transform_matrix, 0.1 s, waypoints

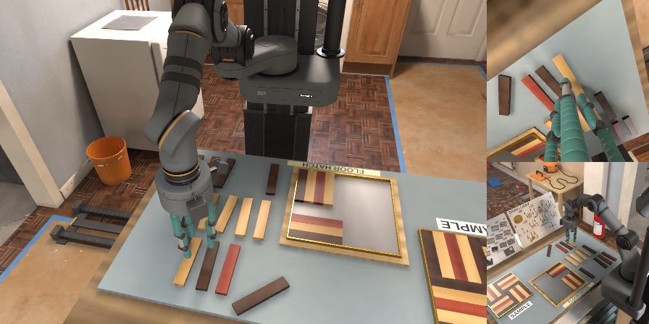R 633 -93 67, -1 0 -100, 15 -99 0, 47. Base. Camera 1062 117 667, -75 -17 -64, -19 98 -4
matrix: 0.989 0.150 -0.009 0.633 0.150 -0.989 0.000 -0.093 -0.009 -0.002 -1.000 0.067; gripper: 0.047
base: 0.000 0.000 0.000

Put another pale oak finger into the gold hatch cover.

matrix: 0.999 -0.040 -0.005 0.647 -0.040 -0.999 -0.005 -0.120 -0.004 0.005 -1.000 0.061
base: 0.000 0.000 0.001
